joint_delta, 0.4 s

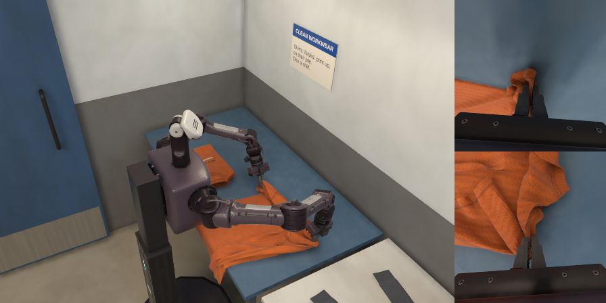R joints 102 44 -124 78 -60 21 37, 561 -287 843, 1 17 -99, 100 -1 1, 3. L joints 82 43 -98 78 -59 16 41, 563 162 826, 3 -42 -91, 100 7 0, 4. Torso joints 693. Base. Camera -373 -1196 2237, 38 72 -58, 88 -48 -1

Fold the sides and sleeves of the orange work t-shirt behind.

R500500500500500500499497 L500501500500500500499539 B500500500
